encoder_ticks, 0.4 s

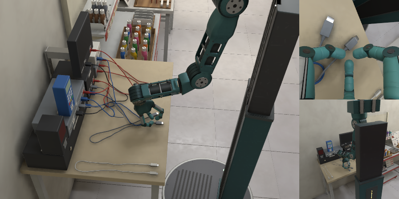R joints -24 6 77 -32 -94 -115, 317 60 28, -45 -9 -89, -62 75 23, 17, tips 0 -17 136, 15 8 136, -14 8 137. Torso joints 839. Base. Camera 69 1140 1220, 18 -70 -69, -97 -26 1
1770,2117,2920,1685,976,736,17,0,-17,136,15,8,136,-14,8,137,839,0,0,2048

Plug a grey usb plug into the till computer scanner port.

1769,2122,2853,1678,1049,735,17,0,-16,137,14,8,136,-14,8,137,839,0,0,2048
